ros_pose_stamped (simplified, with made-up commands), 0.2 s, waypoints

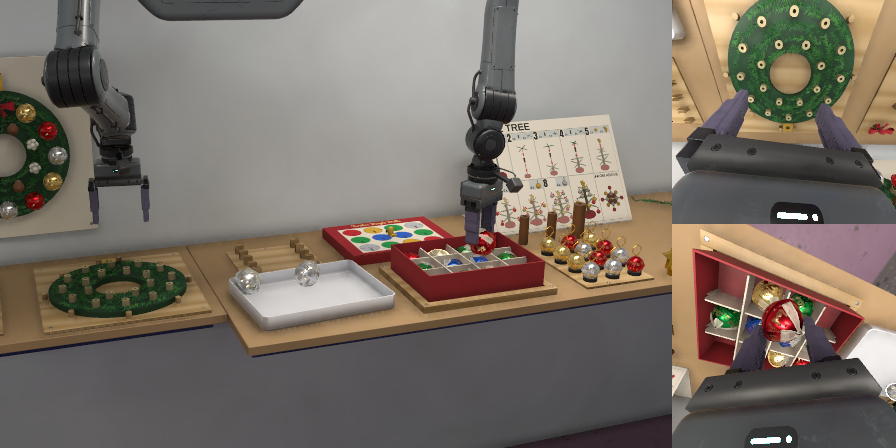R -11 -543 137, 0 0 -100, -65 76 1, 53. L 119 220 179, 0 0 -100, 0 100 0, 94. Base. Camera -1883 118 818, 93 -17 -32, -18 -98 0
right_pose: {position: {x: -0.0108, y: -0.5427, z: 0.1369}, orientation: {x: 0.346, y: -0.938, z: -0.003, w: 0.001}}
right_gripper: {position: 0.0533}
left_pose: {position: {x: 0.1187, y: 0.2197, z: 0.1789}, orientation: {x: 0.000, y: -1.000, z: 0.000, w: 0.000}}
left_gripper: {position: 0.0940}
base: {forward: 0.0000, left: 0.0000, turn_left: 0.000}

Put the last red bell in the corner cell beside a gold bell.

right_pose: {position: {x: -0.0031, y: -0.5948, z: 0.1359}, orientation: {x: 0.411, y: -0.912, z: 0.003, w: 0.000}}
right_gripper: {position: 0.0426}
left_pose: {position: {x: 0.1189, y: 0.2197, z: 0.1789}, orientation: {x: 0.000, y: -1.000, z: 0.000, w: 0.000}}
base: {forward: 0.0001, left: 0.0000, turn_left: 0.000}
